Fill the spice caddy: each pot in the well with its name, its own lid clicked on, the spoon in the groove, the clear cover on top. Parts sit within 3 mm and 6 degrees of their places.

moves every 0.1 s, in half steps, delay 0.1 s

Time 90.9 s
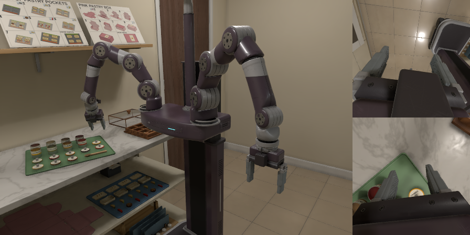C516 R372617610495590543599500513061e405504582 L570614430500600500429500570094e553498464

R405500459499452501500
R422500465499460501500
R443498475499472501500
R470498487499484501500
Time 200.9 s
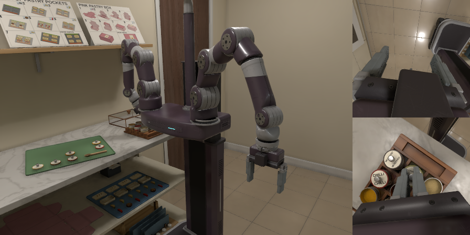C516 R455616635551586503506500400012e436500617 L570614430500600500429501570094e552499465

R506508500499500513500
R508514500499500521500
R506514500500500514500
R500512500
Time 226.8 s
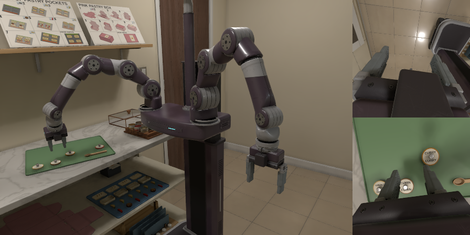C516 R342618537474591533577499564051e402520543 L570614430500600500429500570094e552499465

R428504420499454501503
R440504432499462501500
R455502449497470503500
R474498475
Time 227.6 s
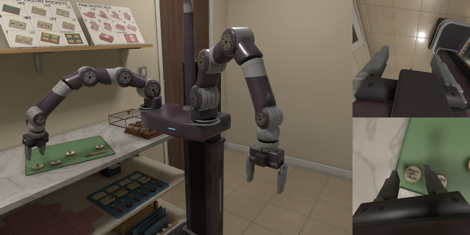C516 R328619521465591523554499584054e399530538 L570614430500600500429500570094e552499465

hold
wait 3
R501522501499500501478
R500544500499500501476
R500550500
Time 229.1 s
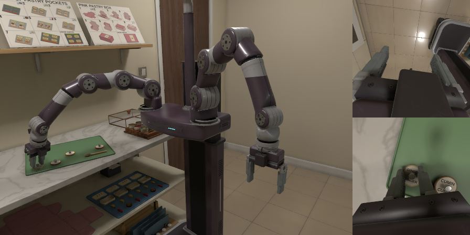C516 R328630521465591523554500584013e397538537 L570614430500600500429500570094e552499465

hold
R501494501
R504470504500502500500
R509444511500506500500
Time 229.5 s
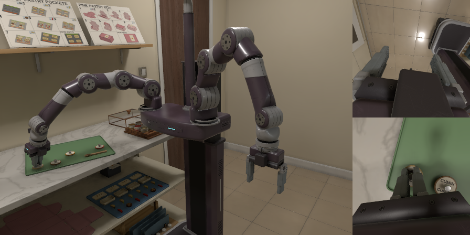C516 R328627521464591523554500584012e397535538 L570614430500600500429500570094e552499465

R524430527500516500500
R541432546500528500500
R560450565501540499500
R572472577503550497500
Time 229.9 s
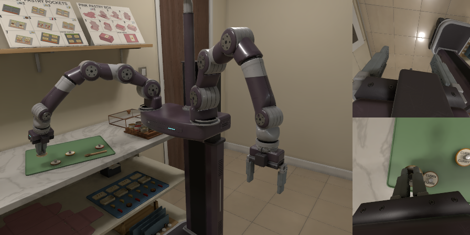C516 R337614530469591528570502572012e402520541 L570614430500600500429500570094e552499465

R577488582501552499500
R578496583501554499500
R578498583501556496500
R580500582501554496500
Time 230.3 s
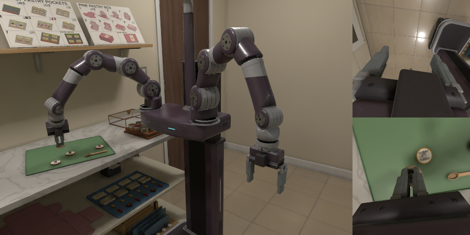C516 R354613547483591538592501538012e406511548 L570614430500600500429500570094e552499465

R581500583501554499500
R580498582501554499500
R581498580501556499500
R581498580501556499500
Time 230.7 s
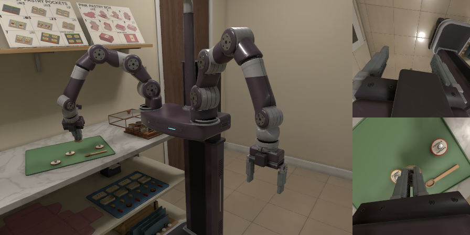C516 R371613565500591541600501498012e409505556 L570614430500600500429500570094e552499465

R582498582501554499500
R582500579501554499500
R581500577501554499500
R580498576500554497500
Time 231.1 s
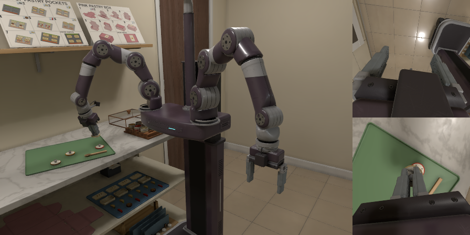C516 R389613582516591538591501458012e412500567 L570614430500600500429500570094e552499465

R581498577500554497500
R580498576501554499500
R578498575501554499500
R578498575501554499500
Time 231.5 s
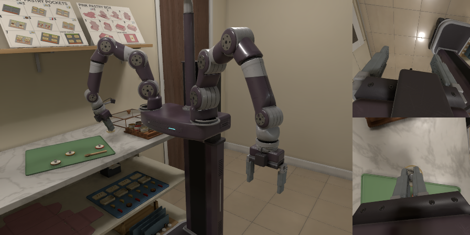C516 R406613598530591527566500425012e416497580 L570614430500600500429500570094e552499465

R580500573503554497500
R578498572503554497500
R575498572501554499500
R571498568501550499500
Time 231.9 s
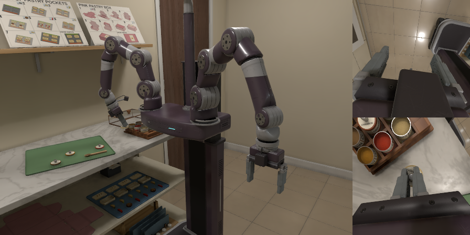C516 R423613614539591512530499405012e423496596 L570614430500600500429500570094e552499465

R560498556503540497500
R544500541503530497500
R523500523501516499500
hold
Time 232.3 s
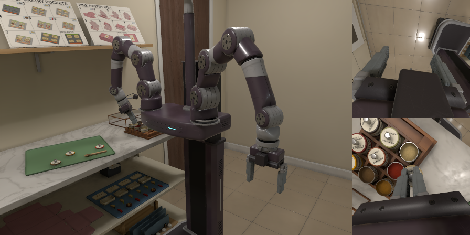C516 R433613623541591503507500400012e428496606 L570614431500600500429500570094e552499465

hold
hold
hold
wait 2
R499500499
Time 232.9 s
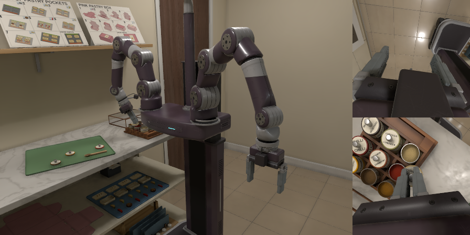C516 R433613623542591503507500400012e428496606 L570614430500600500429500570094e552499465

hold
hold
hold
R528500500
R555500501501502499500
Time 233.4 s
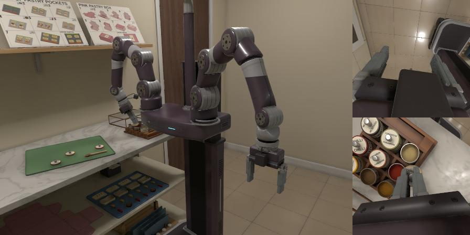C516 R434613623542591503507500400012e430496606 L570614430500600500429501570094e552499465

R562504503
R555512504
R533518501
R511522500
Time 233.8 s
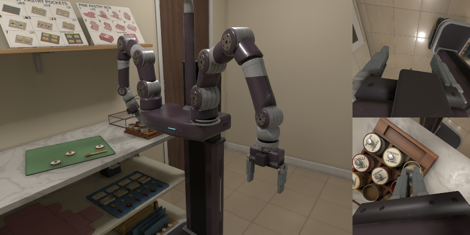C516 R447615623542591503506500400012e434497608 L570614430500600500429500570094e552499465

R500524500
R497524500
R499522501
R500524500
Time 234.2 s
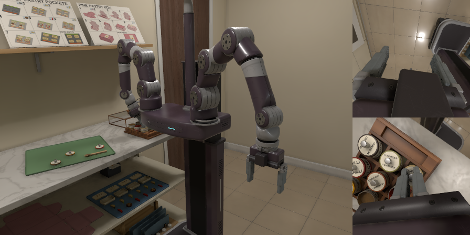C516 R447620623543590503506501400012e432500610 L570614430500600500429500570094e552499465

R499526501
hold
hold
R496502504500500500500
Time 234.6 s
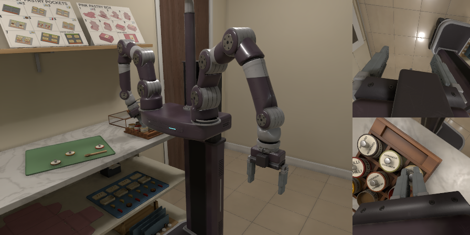C516 R447620623543590504506501400012e432501611 L571615430500600500429500570094e552499465

hold
hold
hold
L500500500
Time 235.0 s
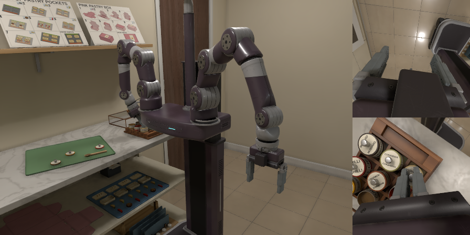C516 R447620624543590504506501400012e432501610 L570614430500600500429500570094e552499465

R500500500
R500496500
R500486500497500500500
R499478499497500497500
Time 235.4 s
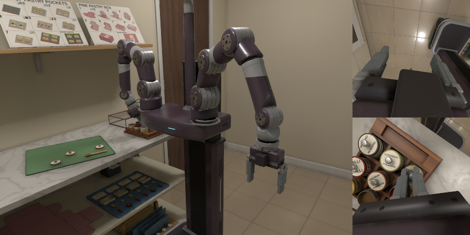C516 R447619624543590503506501400012e433499610 L570614431500600500429501570094e552499465

R493482499500500486500
R487488499501500482500
hold
R497500500500500497500
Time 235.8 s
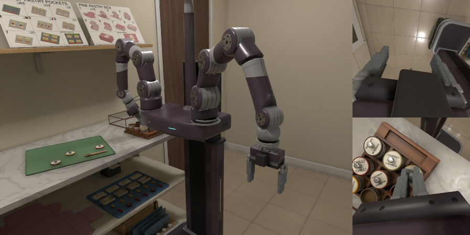C516 R445616623550586503506500400012e429500609 L570614430500600500429500570094e552499465

hold
hold
hold
R504508501500500511500
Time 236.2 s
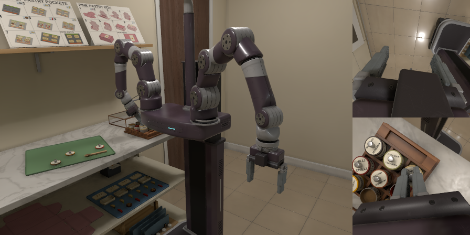C516 R445616623551586503506500400012e429500609 L570614430500600500429500570094e552499465

R508514503499500518500
R507514501499500513500
R503512500500500506500
hold
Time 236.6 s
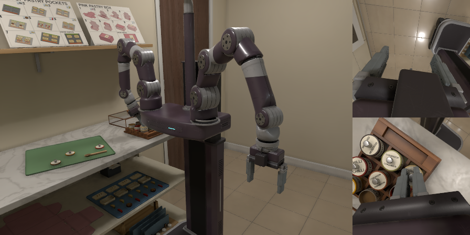C516 R447619624543590503506500400012e433500610 L570614430500600500429500570094e552499465

R499502499500500500512
hold
hold
hold
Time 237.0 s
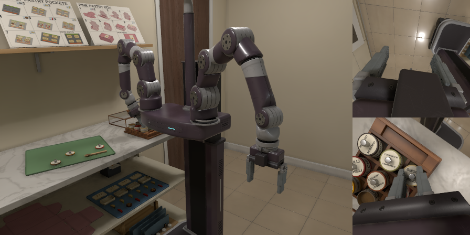C516 R447619624542591503506500400024e432500610 L570614430500600500429500570094e552499465

R497496500500498500500
R490474493500494500500
R480452483500488500503
R460452463500476500500
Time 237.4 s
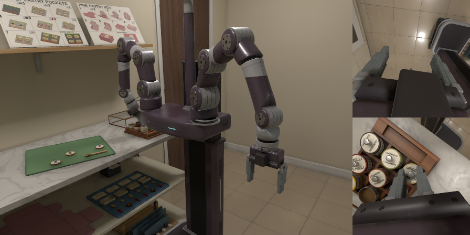C516 R444614622542591505511500401027e434495606 L570614431500600500429501570094e552499465

R440464444499462499500
R428480434499454499500
R423494430499454499505
R420500430497452500500
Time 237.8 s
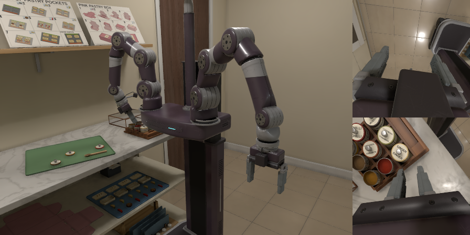C516 R429608608539590519542501409032e428492589 L570614430500600500429501570094e552499465

R420502430497452500503
R420502430496452501500
R422502428496452501500
R419502428497452500500
